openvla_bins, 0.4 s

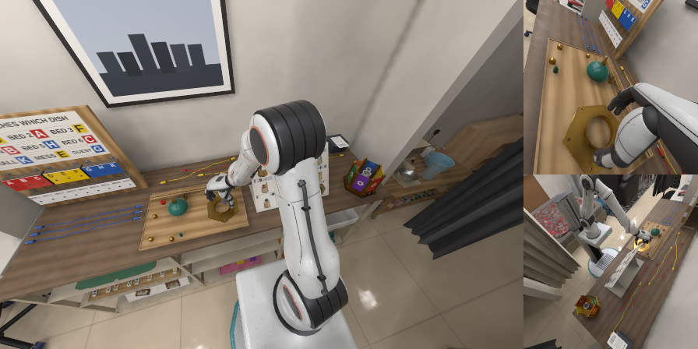R -206 136 892, 0 67 74, -90 -32 30, 97, tips 21 7 177, 34 126 178, 9 126 177, -14 57 94, -30 56 85. Base. Head -15 48. Camera 1596, 0 -67 -74

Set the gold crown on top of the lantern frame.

128 139 136 128 128 128 183 128 128 128 128 128 128 128 128 128 128 128 128 128 128 128 128 128 128 128 128
